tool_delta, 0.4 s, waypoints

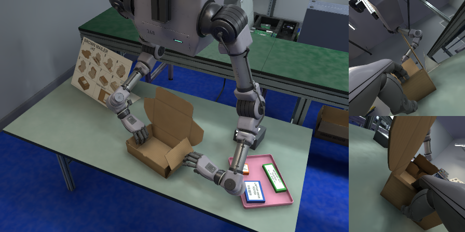R -148 1084 1094, 15 98 -11, 79 -19 -58, 14, tips 16 38 123, 22 68 124, 5 66 125, -12 66 121, -32 65 109. L 95 1054 906, -62 62 48, 49 79 -38, 56, tips 15 -12 124, 24 -82 125, 5 -82 125, -14 -82 122, -36 -83 110. Base. Camera 1112, 1 65 76, 100 -1 0

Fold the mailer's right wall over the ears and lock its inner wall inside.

R500500501500500500486t501525488i500490497m500482491r500498500l500500500 L500453520495500500501t500501500i500500501m500501500r500500500l500500500 B500500500
